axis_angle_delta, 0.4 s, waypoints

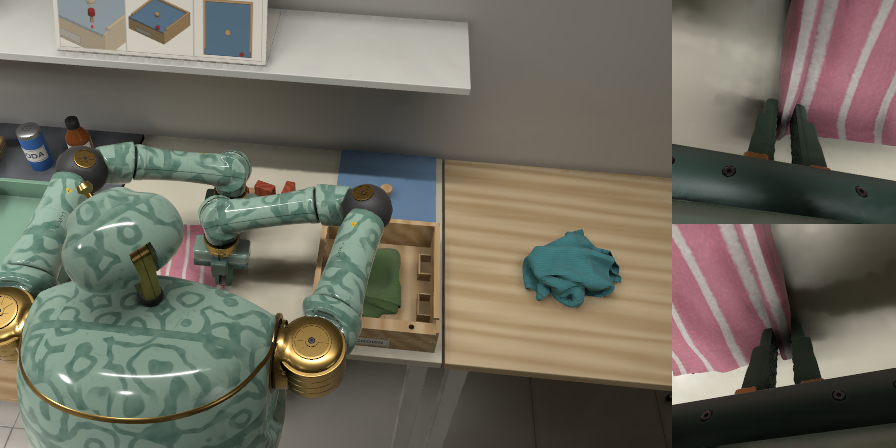R 421 -3 14, 1 9 -100, 5 -99 -9, 15. L 551 7 14, 1 10 -99, -5 99 10, 14. Base. Camera -398 -320 1213, 64 6 -77, 11 -99 2

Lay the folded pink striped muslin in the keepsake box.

right position: 0.0 0.4 -0.2; rotation: 1.00 0.02 0.00 1.1; gripper: 0.6
left position: 0.0 0.4 -0.2; rotation: 1.00 -0.04 -0.07 0.4; gripper: 0.7
base: 0.0 0.0 0.0
